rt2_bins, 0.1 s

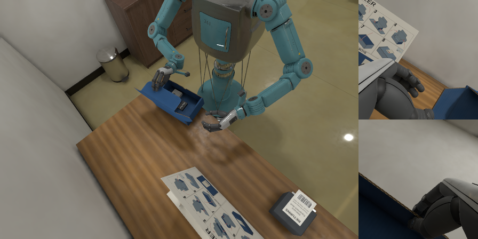R 599 -10 238, 92 18 -35, 36 1 93, 0, tips 15 40 123, 21 52 125, 5 53 125. L 567 265 184, 32 -91 -26, -94 -34 2, 34, tips 15 -22 124, 21 -71 125, 4 -72 125. Base. Camera 886 517 960, -27 -40 -88, -64 75 -14

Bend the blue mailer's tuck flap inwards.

0 128 128 127 128 126 128 255 128 128 128 128 128 128 128 128 128 128 128 128 128 128 128 165 128 128 128 128 128 128 128 128 128 128 128 128
